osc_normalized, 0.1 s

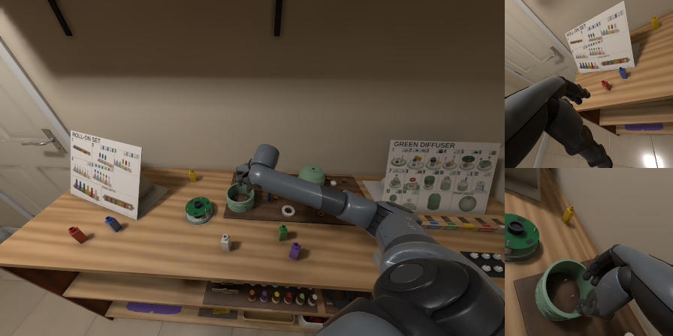R 600 -227 119, 0 0 -100, 99 10 0, 34, tips 16 21 124, 26 72 125, 6 72 125, -13 40 66. L 427 428 292, -1 1 -100, -100 0 1, 96, tips 17 13 122, 29 -106 123, 6 -107 125, -18 -107 121. Base. Head -25 38. Camera 128 -36 611, 71 -33 -62, -43 -90 0

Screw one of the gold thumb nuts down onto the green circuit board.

[-0.032, -0.140, -0.007, -0.007, 0.005, -0.018, 0.29, 0.000, 0.000, 0.000, 0.000, 0.000, 0.000, 0.000, 0.000, 0.000, 0.000, 0.000, 0.000, 0.000, 0.000, 0.000, 0.000, 0.000, 0.000, -1.00, 0.000, 0.000, 0.000, 0.000, 0.000, 0.000, 0.000, 0.000, 0.000, 0.000, 0.000, 0.000, 0.000, 0.000, 0.000, 0.000, 0.000]
